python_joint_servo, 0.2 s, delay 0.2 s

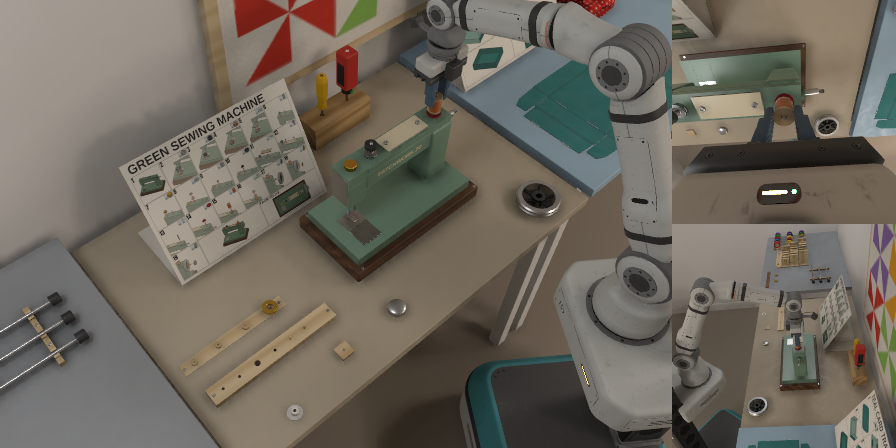R joints 53 24 86 0 71 1, 394 -445 1065, 0 1 -100, -81 -58 0, 28. Torso joints 458. Base. Camera 722 653 2079, -6 -61 -79, -100 10 0
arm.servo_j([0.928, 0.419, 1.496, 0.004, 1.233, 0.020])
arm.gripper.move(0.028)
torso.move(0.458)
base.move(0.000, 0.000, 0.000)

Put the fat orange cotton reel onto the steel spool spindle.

arm.servo_j([0.927, 0.422, 1.508, 0.004, 1.217, 0.021])
arm.gripper.move(0.000)
